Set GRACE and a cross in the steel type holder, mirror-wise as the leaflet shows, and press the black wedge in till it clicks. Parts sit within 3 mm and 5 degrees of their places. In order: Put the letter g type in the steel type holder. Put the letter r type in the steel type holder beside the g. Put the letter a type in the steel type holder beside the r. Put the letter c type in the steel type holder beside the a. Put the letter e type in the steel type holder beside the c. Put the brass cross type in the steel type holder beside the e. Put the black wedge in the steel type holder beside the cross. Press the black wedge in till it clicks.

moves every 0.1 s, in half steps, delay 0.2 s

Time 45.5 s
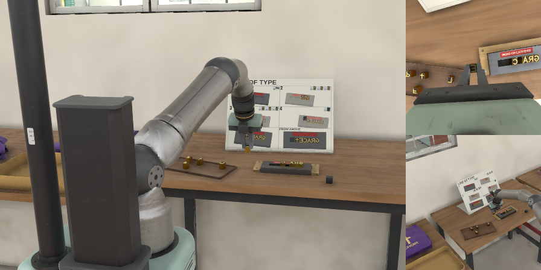C516 R540635676510594532596500471015e514555573

R561522483500496500500
R537528488500498500500
R519530493500498500500e518524495
R508518498
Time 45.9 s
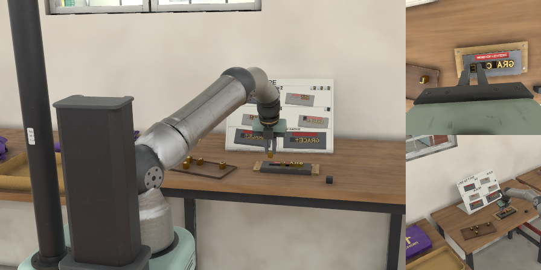C516 R558639671508594533597500476015e523561569

hold
hold
hold
hold
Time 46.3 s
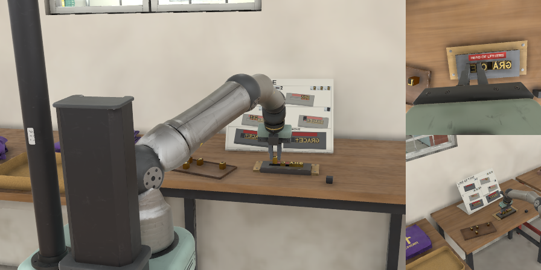C516 R561643670508594533597500477015e525565568

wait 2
R499508498
R496516497
R498514501
R502508504
R503510501
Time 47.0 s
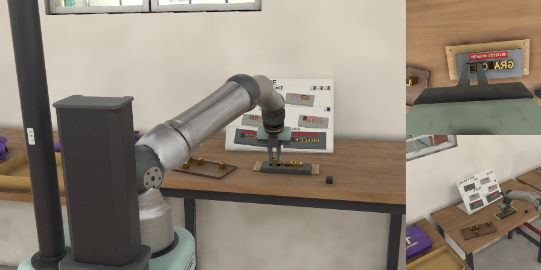C516 R560645670508594533597500477015e525565569

R505510497
R512508496
R517506494
R512502496
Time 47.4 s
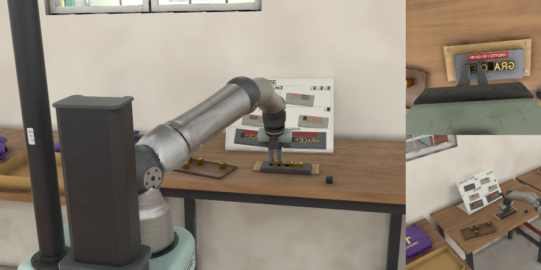C516 R562648669508594533597500477015e526567569

R506502499
hold
hold
hold
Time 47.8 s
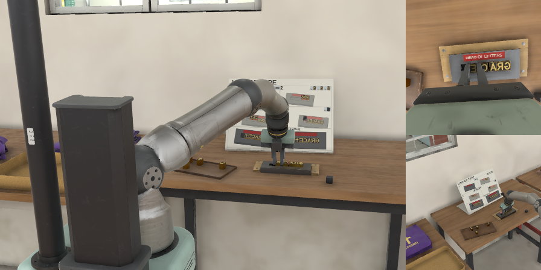C516 R563648669508594533597500477015e526568569

R500502500500500500510
R500502500500500500505
hold
hold
R496484500
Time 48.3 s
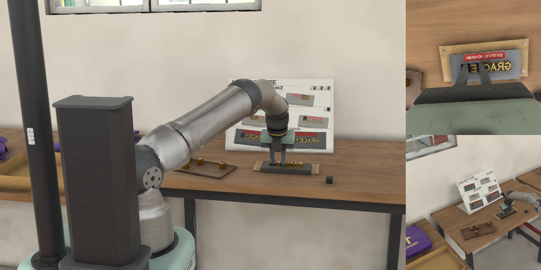C516 R563648669508594534597500477023e526568569

R489456501
R468442507500504500508
R432448517500508500500
R404464524498512501500
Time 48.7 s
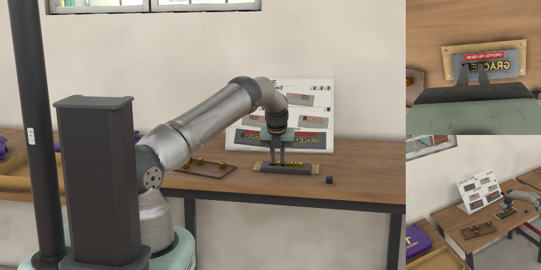C516 R562642669508594534597500477020e525562568

R396478524498512501500
R394490525500512500500
R393496523500514500500
R393498523500514500500e445482524
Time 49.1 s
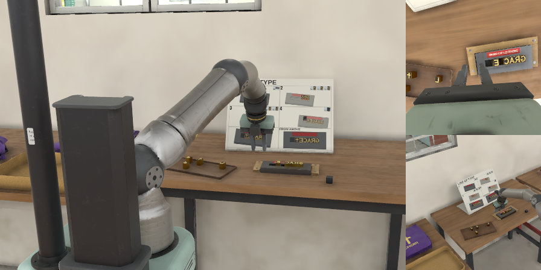C516 R541635674511594532595500469028e513552572

R394502525500512500500
R394506525500512500500
R394510525500512500500
R405512521500510500500
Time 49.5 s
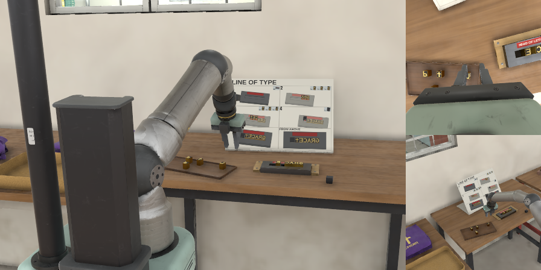C516 R517635680514594531591500459028e499549577

R423516517500510500500
R444522513
R466526508500504500500
R484522504
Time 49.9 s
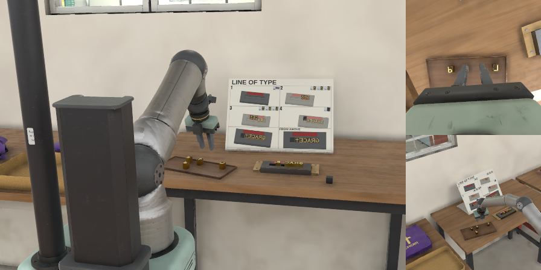C516 R498638684516594530588500452028e488551582

R494510501
hold
R500500500
hold
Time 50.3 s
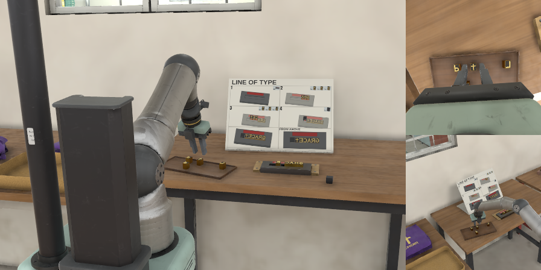C516 R495642685517594530587500451028e486553583

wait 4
R500516500
R500530500
R498532501
R498524501
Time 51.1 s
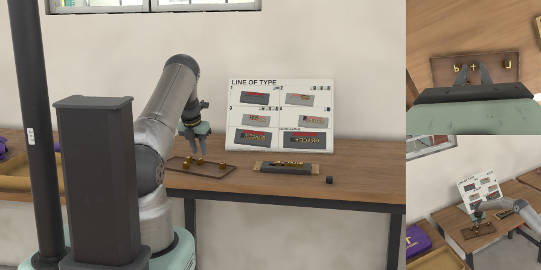C516 R495643685517594530587500451028e486553584

R500516500
hold
R500500500
R500500500500500500472
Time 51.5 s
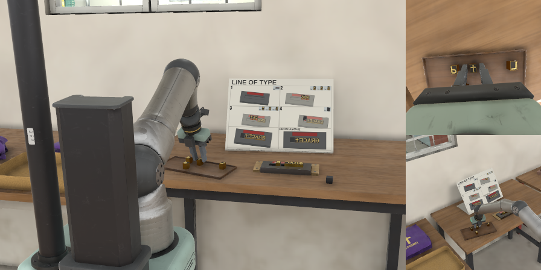C516 R494649685517594530587500451028e486556585

hold
hold
hold
R500494500
